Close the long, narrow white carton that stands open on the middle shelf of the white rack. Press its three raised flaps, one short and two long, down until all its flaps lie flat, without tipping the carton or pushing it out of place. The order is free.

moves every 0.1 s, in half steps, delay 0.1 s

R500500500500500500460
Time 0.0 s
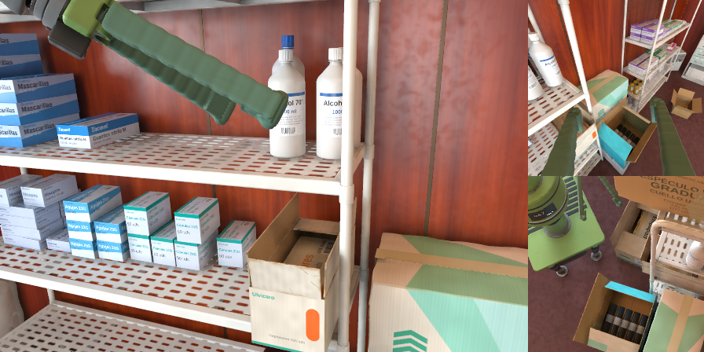C517 R494522381577558528542487410140e426410286

R501512504500498500460
R502530510500496502460
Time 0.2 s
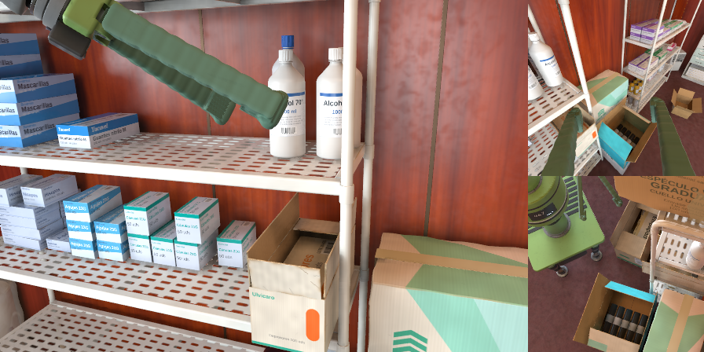C517 R494522381577557528542487410140e426410286

R504552518499494504500
R503572524499490506460
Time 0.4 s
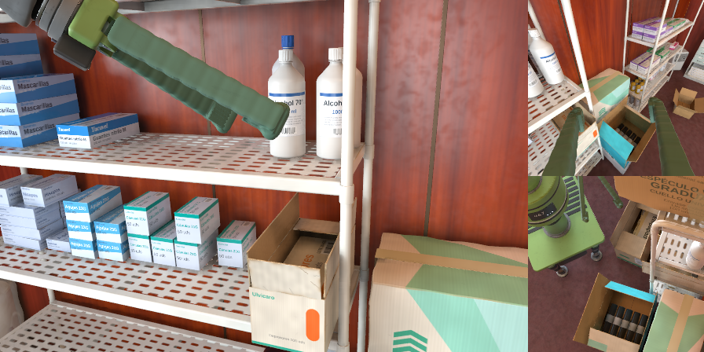C517 R494526383576558529543488411131e426411288

R502586528500488508460
R503592532500486508460
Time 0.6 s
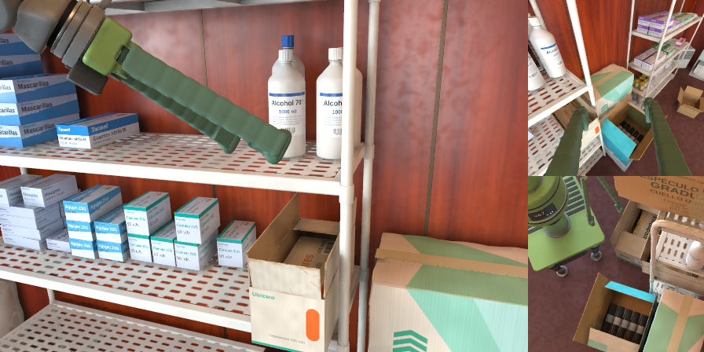C517 R495535385573560531547488413113e427411295

R505596534502486508460
R505596532502486510460
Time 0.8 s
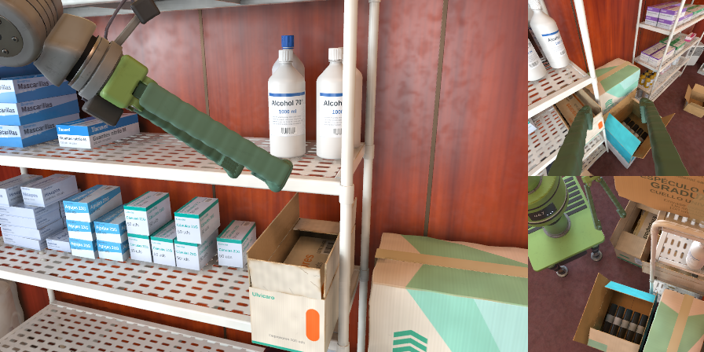C517 R495545389570562535552489415095e429413304

R503594532500486510460
R505594534500486508460
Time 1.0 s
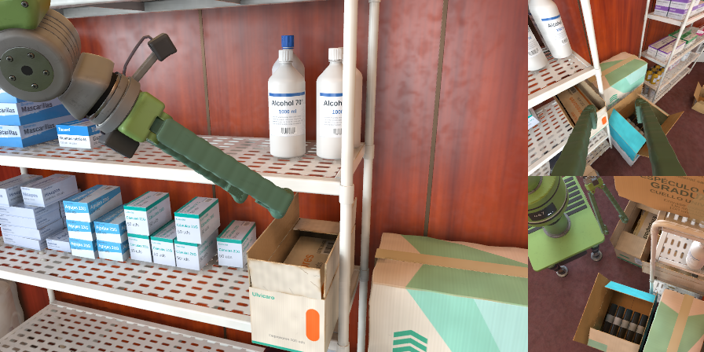C517 R496556393566564538556491417077e432417314

R506594536500484508460
R506594536502484510460
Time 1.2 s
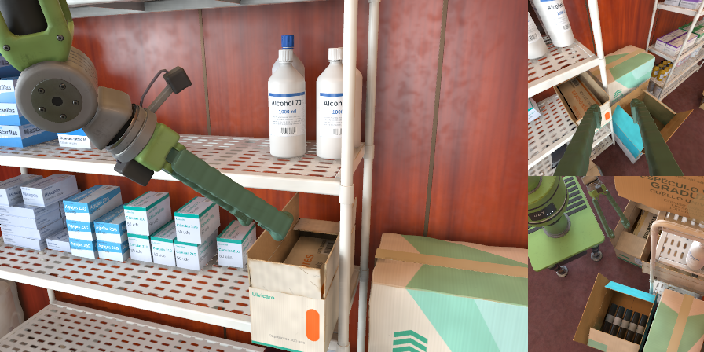C517 R497567396562566541560493420059e435421324

R506592536502486510460
R506592538502486508460
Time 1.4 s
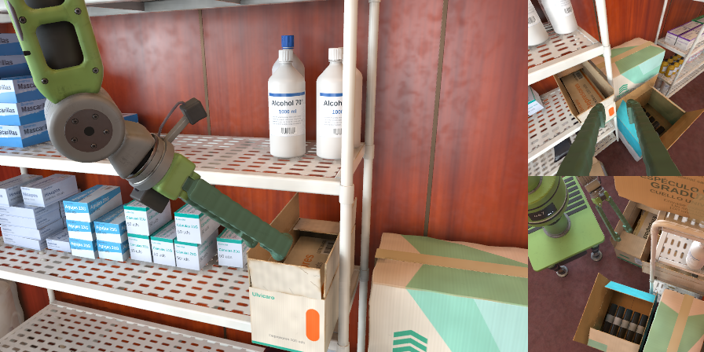C517 R497577400558569544564495424041e440427333

R505584534500486508463
R505572530502488508500
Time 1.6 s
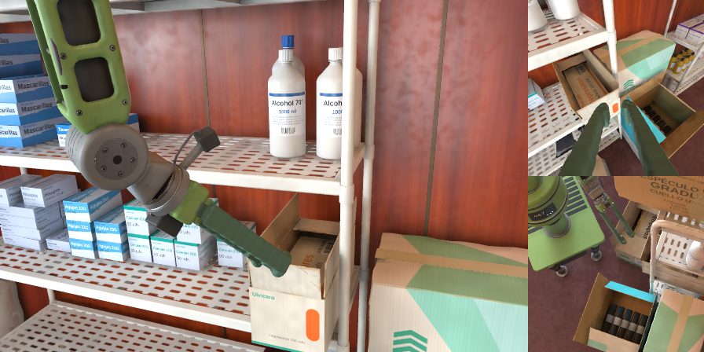C517 R498588404554570547568497427023e445434342

R505554523501490506500
R504542518501492504500
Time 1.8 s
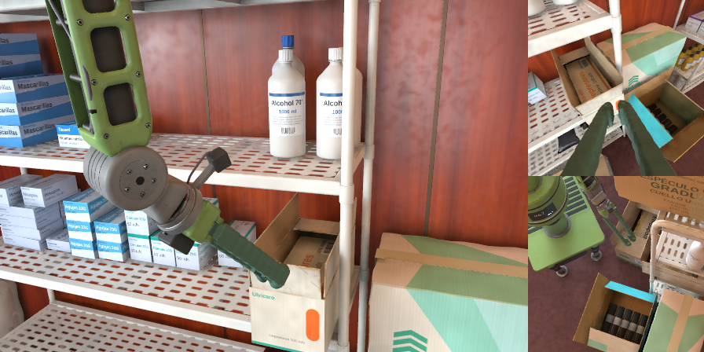C517 R499595407550571549571499429005e450440347

R502524510
R501508504
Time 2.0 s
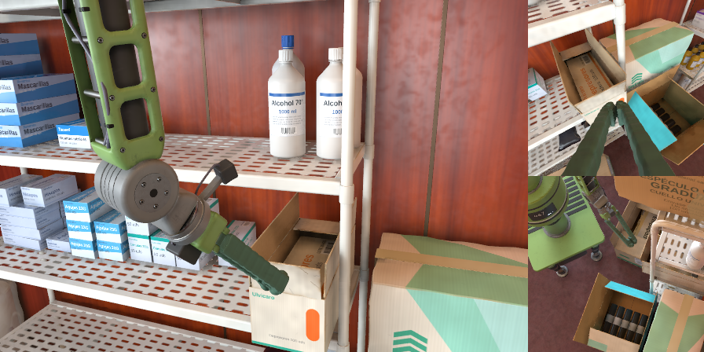C517 R499599409548572550572499431000e453444350

hold
hold
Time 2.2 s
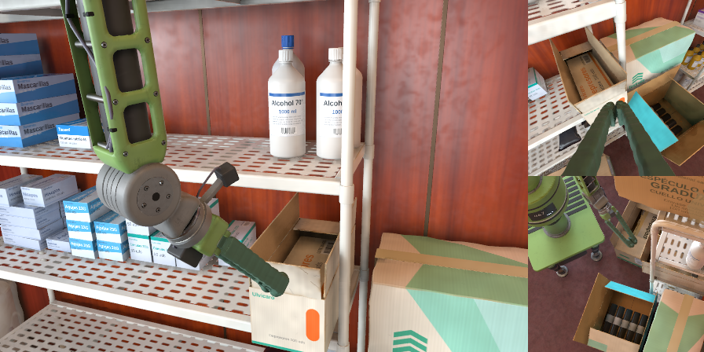C517 R499600409548572550573500431000e453445351

R500502502
R504508518
R508516535502498500500
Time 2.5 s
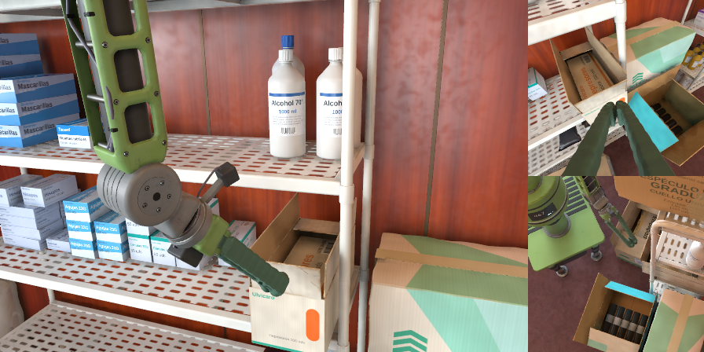C517 R499600409548572551573500431000e453445351

R512520546
R518516551502498498500
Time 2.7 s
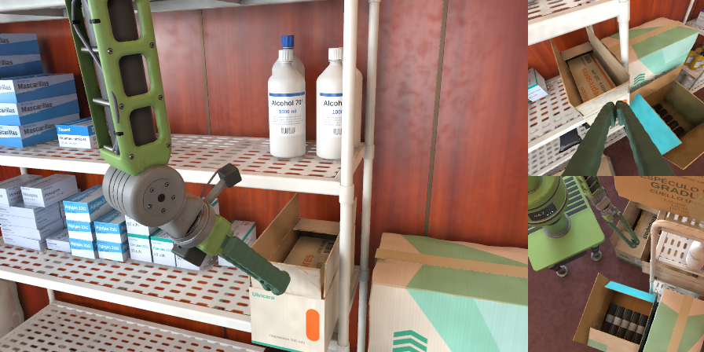C517 R500601413548572551573500432000e454448353

R520510555502498498500
R521508557503498497500
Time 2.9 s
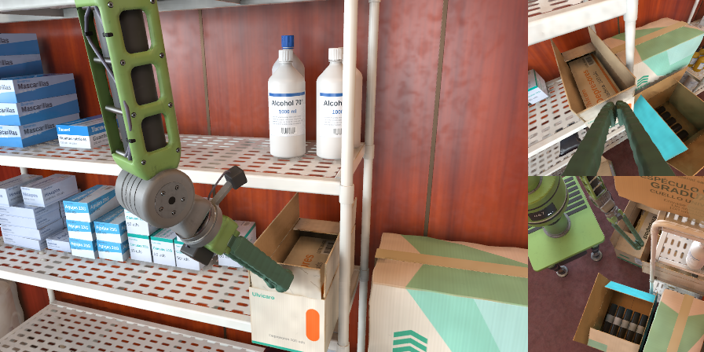C517 R502603419548571552574500432000e455451355

R521506559
R521508559504498499500
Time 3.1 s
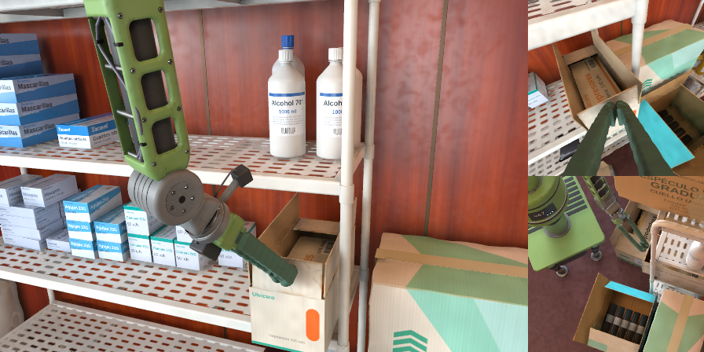C517 R504604425548570553574500433000e455453357

R521512557503498497500
R520518551
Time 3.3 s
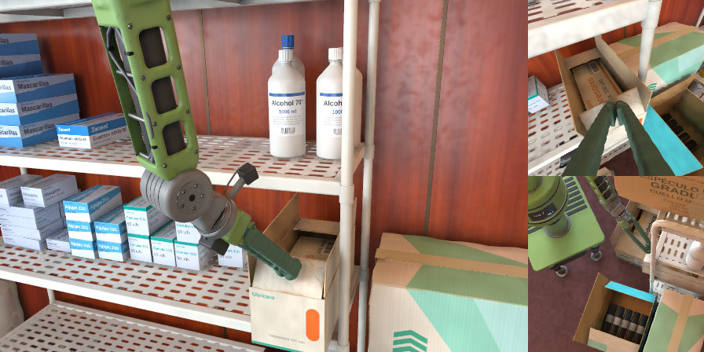C517 R507605432548569553574500433000e456456359

R515524540502498500500
R510528526504498499500
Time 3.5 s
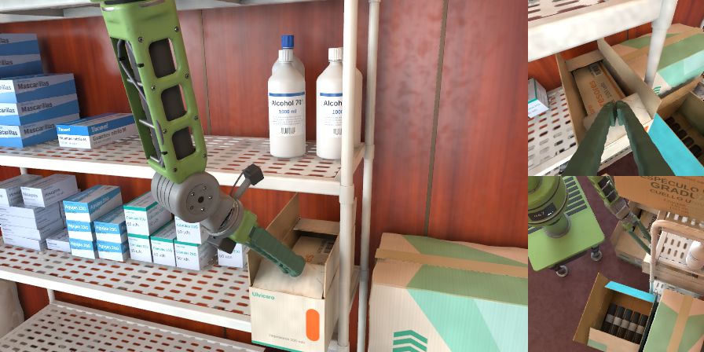C517 R509607437549569554574499433000e457460361

R505528511
R499520504
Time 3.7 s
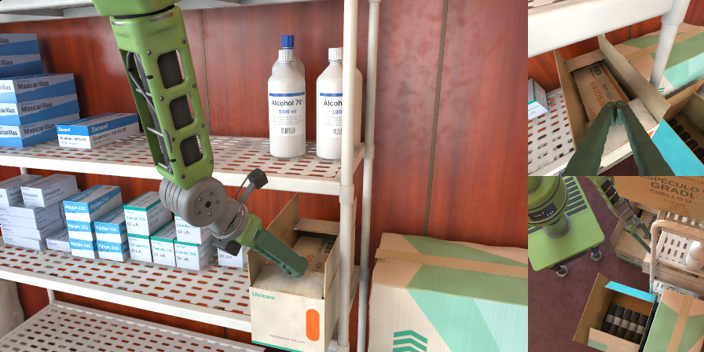C517 R510610441549568555575500434000e458464363

R498490500
R491466496
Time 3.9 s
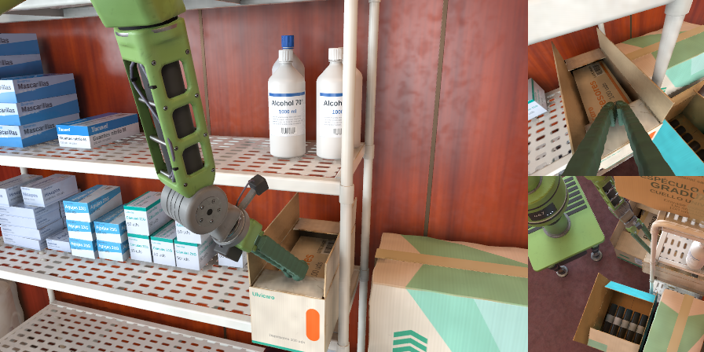C517 R510612441549568555575500434000e458466364

R474436492498498500500
R454420486498494500500
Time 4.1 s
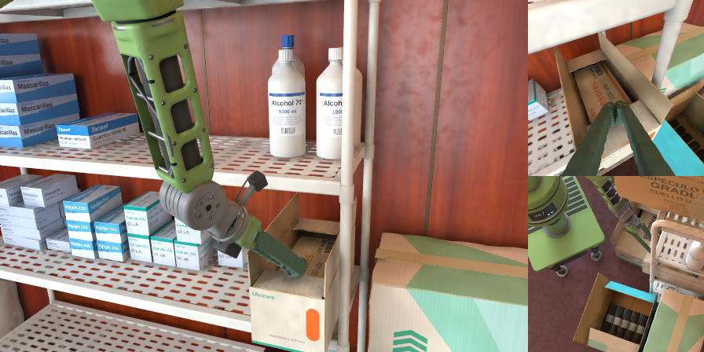C517 R510609441549568555575500434000e457462363

R439424485498492502500
R430438491498490502500
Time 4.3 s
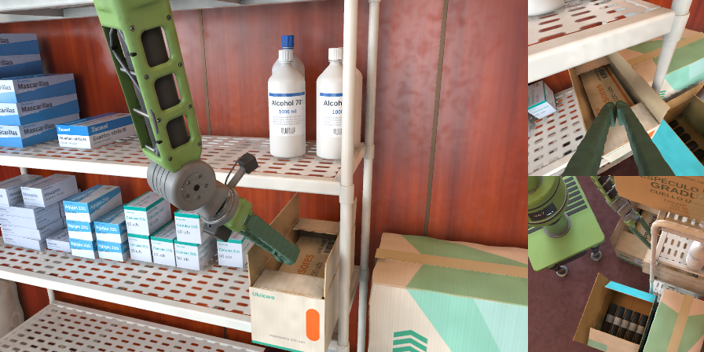C517 R505600439547568556576500436000e453454359

R421460505498488500500
R416480519498486500500
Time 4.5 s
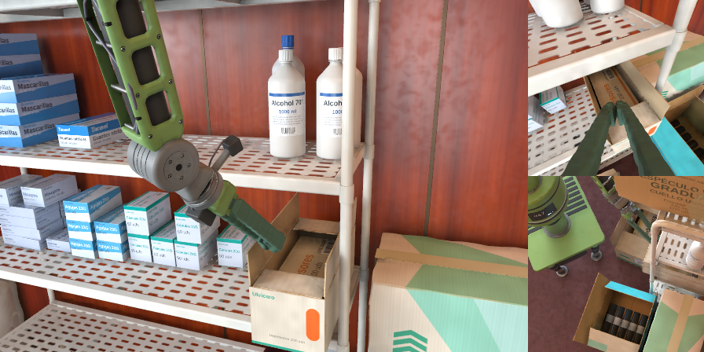C517 R497593438545569558579500438000e449447355

R428502528500488500500
R449518530500490500500
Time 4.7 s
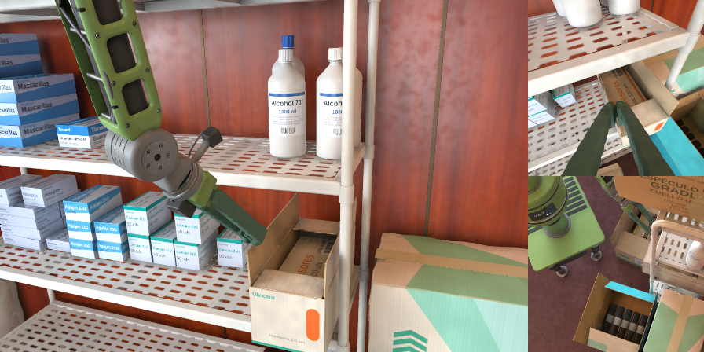C517 R488590440542569559582500443000e444445354

R475536524
R497546515
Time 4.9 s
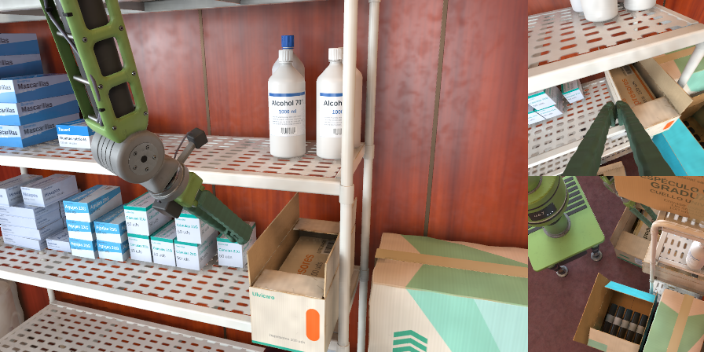C517 R482592443540569561584499445000e441447356

R524534505502502502500
R544518494502506500500
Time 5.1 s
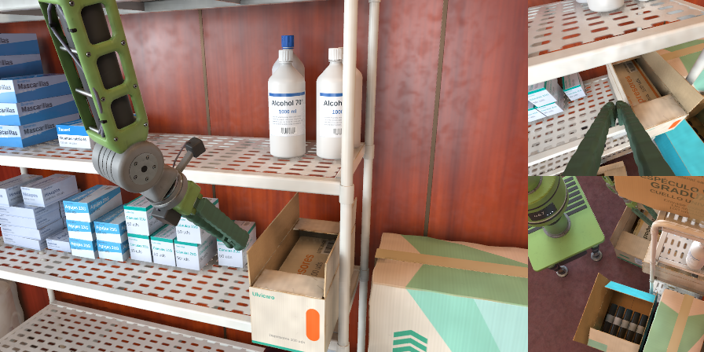C517 R481597445539569561584499446000e441451359

R553510490500508500500
R559512489500510500500
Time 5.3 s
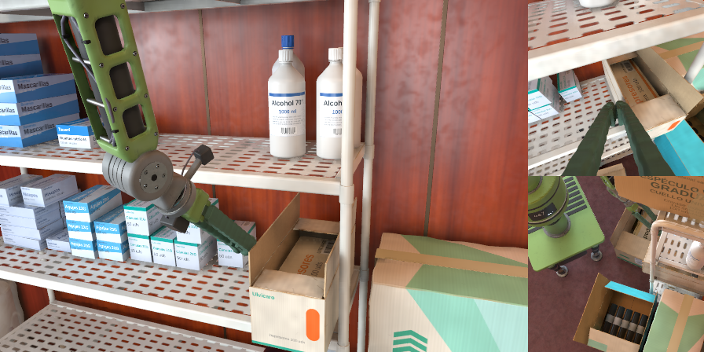C517 R486599445541568560583500444000e444453360

R560518493502508500500
R556526494502508500500
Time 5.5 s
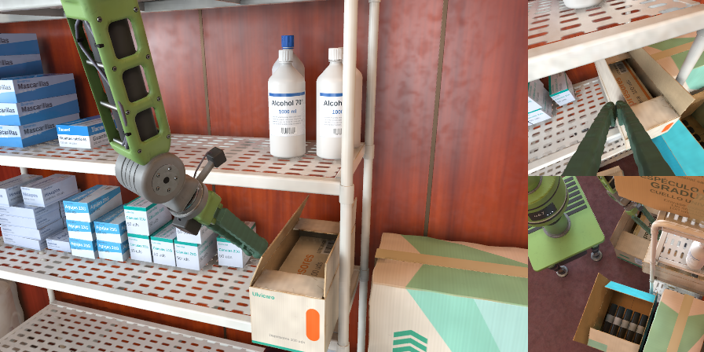C517 R492601444543569559581500441000e447454361

R547532498500508500500
R533536503500506498500
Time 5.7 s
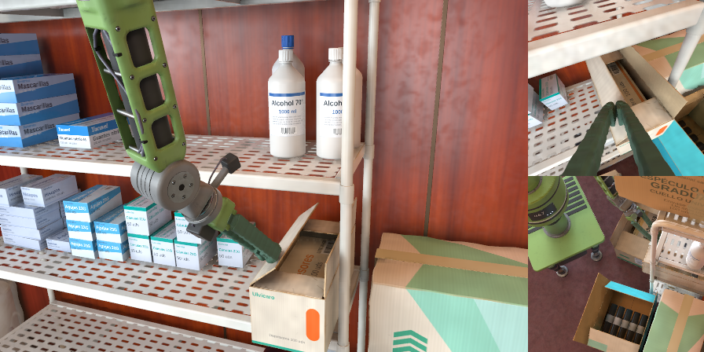C517 R498603443544568558579500439000e451457362

R521532503
R510522500
